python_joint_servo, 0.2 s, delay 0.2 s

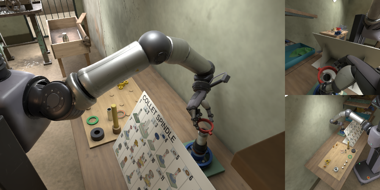R joints 138 49 -23 69 134 100 30, 231 -562 207, -50 -45 -74, -67 74 0, 36, tips 12 6 104, 12 70 105, 6 38 53, -8 36 47. Torso joints 844. Base. Camera -295 -460 730, 76 17 -62, 21 -98 -1
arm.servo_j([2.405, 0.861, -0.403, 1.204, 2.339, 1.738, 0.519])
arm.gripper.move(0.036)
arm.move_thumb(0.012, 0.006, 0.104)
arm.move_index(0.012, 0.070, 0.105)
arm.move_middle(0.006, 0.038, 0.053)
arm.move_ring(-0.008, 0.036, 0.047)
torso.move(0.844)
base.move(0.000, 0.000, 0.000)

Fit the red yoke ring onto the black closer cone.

arm.servo_j([2.393, 0.856, -0.427, 1.212, 2.364, 1.712, 0.513])
arm.gripper.move(0.020)
arm.move_thumb(0.014, 0.028, 0.102)
arm.move_index(0.014, 0.048, 0.102)
